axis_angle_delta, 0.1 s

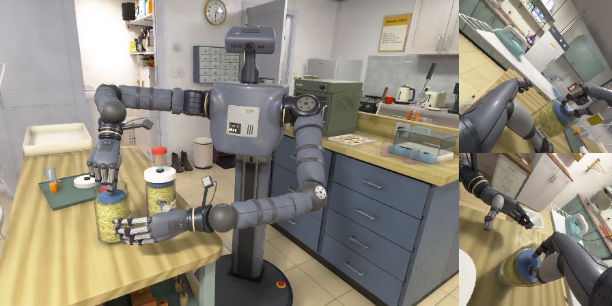R 560 -245 153, 2 -3 -100, 90 43 1, 7, tips 15 32 124, 15 62 125, 6 45 62, -10 43 56, -22 42 51. L 591 -138 118, -26 -96 -9, -97 26 0, 96, tips 15 22 118, 21 -116 119, 4 -116 119, -13 -117 116, -28 -114 95. Base. Camera 1146 287 502, -91 -29 -31, -32 95 4

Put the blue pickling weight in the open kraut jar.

right position: 0.0 0.0 0.1; rotation: -0.37 -0.48 -0.80 0.1; gripper: 0.0; thumb: 0.1 1.2 -0.4; index: 0.2 -1.2 -0.4; middle: 0.0 0.0 0.0; ring: 0.0 0.0 0.0; little: 0.1 -0.1 0.1
left position: 0.0 0.0 0.0; thumb: 0.0 0.0 0.0; index: 0.0 0.0 -0.1; middle: 0.0 0.0 0.0; ring: 0.0 -0.1 -0.1; little: 0.0 0.0 0.0
